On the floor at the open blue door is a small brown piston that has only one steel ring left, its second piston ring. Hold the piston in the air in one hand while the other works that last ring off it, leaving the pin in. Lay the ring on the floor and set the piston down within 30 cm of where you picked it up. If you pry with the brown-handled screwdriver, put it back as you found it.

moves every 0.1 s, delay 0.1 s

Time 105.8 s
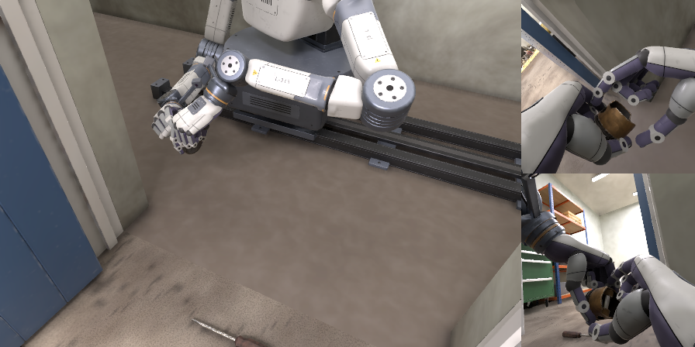C542 R456632433555524420457427447044t515505624i515586625m506543574r490540566l479539560e459638562 L458636427489599498586510550023t528482624i515433625m506454560r490457555l478458550e562593408

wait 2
Ri499512498
Re492498501
Re484495503
Re480494504
Re481494503
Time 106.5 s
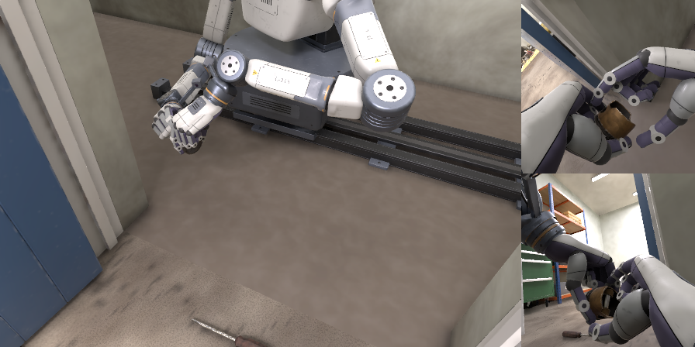C542 R456632433555524420457427447044t515505624i515587626m506543574r490540566l479539560e456637562 L458636427489599498586510550023t528482624i515433625m506454560r490457555l478458550e562593408

Ri498512498e482494502
Re483493501
Ri498513498
hold
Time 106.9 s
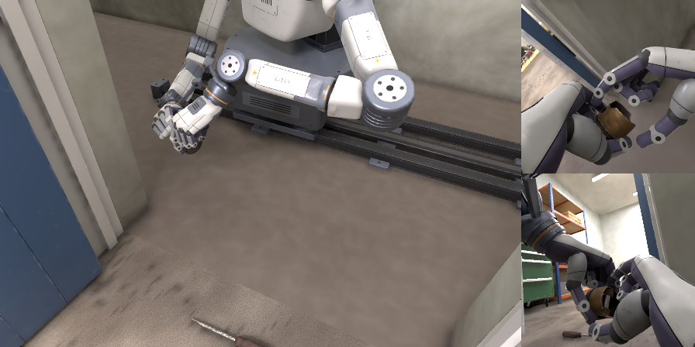C542 R456632433555524420457427448044t515505624i515587626m506543574r490540566l479539560e449635564 L458636427489599498586510550023t528482624i515433625m506454560r490457555l478458550e562593408

hold
R496496502499499499500t500503500i500504499 L501501503500501500500
R494492505498498498500t501513500i501490500m500500499r500500499l500500499 L501501504501502501500
R492491508497496498500t500504501i500497500m500500501r500500501l500501500 L501500505502502502500
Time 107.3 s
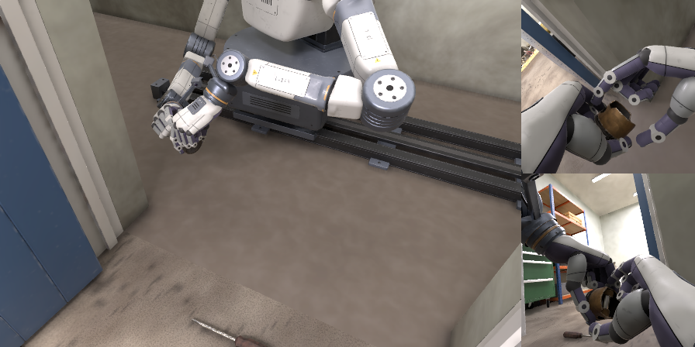C542 R455631434556523421457427448042t515507624i515585625m506543574r490540566l479539560e448634564 L458636427489599498586510550023t528482624i515433625m506454560r490457555l478458550e562593408

R493493511497495498500t501513499i501488499m500500499r500500499l500500499 L500499505502503503500
R493494513498495498500t500499500i500502500m500500501r500500501l500500501e496499508 L499497506503504503500t495468491i504524491
R494493514498496499500t499499500e500501509 L498497507504505504500t495465489i504527489
R495493513498496499500t498497500e499501508 L498497508505505505500
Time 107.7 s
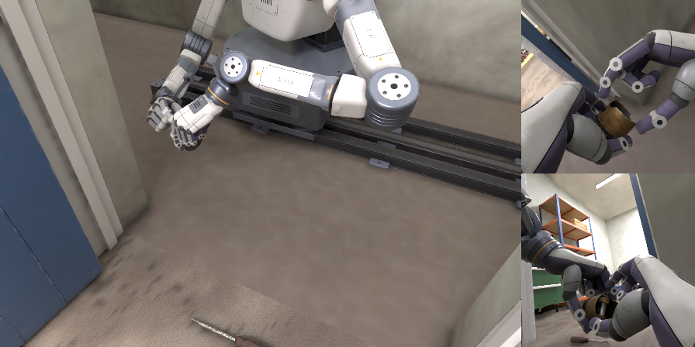C542 R453628439562519424458426447035t516511624i515579625m506543574r490540566l479539559e445633566 L457635430486599503588511546023t529481624i516433625m506454560r490457555l478458550e563592408

R496495512498495498500e498500506 L498496507505505505500t494469491i503524491
R497496509498495498500e498499503 L498496507504505504500t493474493i503519494
R497498507499495499500t500501500e500499500 L498496507504505504500t493475494i503517494
R497498505499496499500 L498497508505505504500
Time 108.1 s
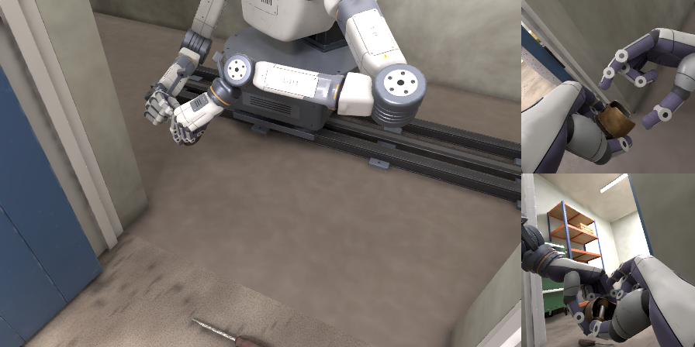C542 R451626443567516427460426447038t515510624i515583626m506543575r490540566l479539560e445633569 L456634433480597510590514541023t528482624i515433625m506454560r490457555l478458550e566590408

R497499504498496498500 L498497507505505504500t494475494
R497499504498495498500e500500496 L498497508505505504500
R497499504498495498500e501500496 L498496507504505505500
R497498504499495499500e499499497 L498496507504505505500
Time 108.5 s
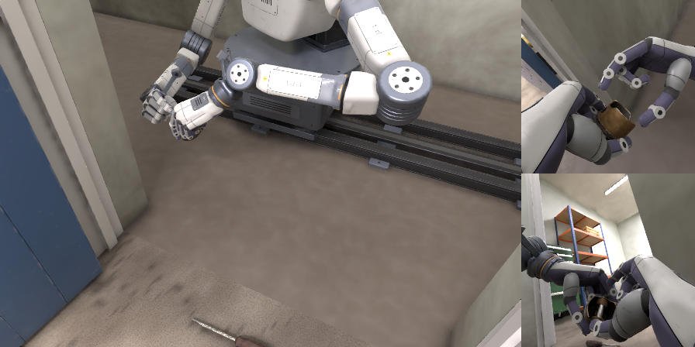C542 R450625445572513432462425446037t515511624i515583626m506543575r490540566l479539560e445633568 L455633437475595518592517535024t528482624i515433625m506454560r490457555l478458550e568589408

R496499505499496499500e497498498 L498497507505505504500
R496499505498496498500e495498498 L499498508505505504500
R496499505498496498500e495498498 L498497508505505504500
R496499505499495498500 L498497508504505504500
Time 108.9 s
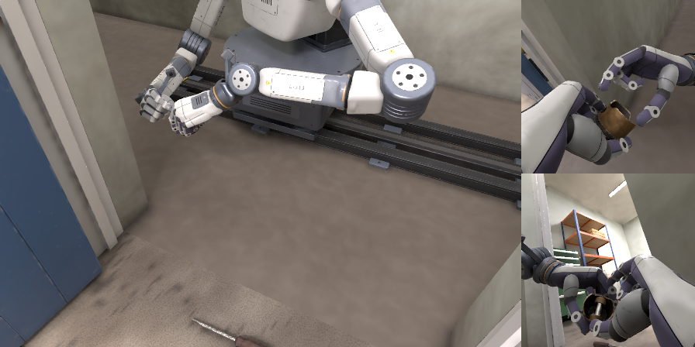C542 R449625447576509436463425445037t515511624i515583626m506543575r490540566l479539560e444633567 L454631440471592526593521530024t528482624i515433625m506454560r490457555l478458550e570587408

R496499505499496498500 L498496507504505504500
R497500504499497499500t499500500 L499497506504504504500
R497499503499497499500 L499498505503503503500
R498499502t499500500 L499499504502502502500
